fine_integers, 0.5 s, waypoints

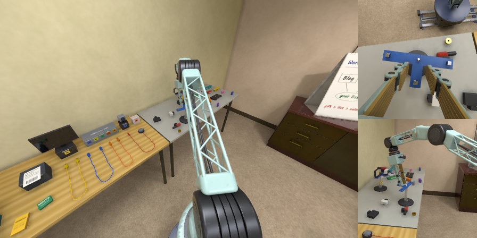R 777 -633 191, -30 9 -95, 28 96 0, 50. Camera 42 150 812, 57 -55 -61, -69 -72 0
77721,-63312,19051,-4060,-28006,-608,4992

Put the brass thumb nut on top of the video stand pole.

75529,-59921,22728,-3968,-28237,-539,5690
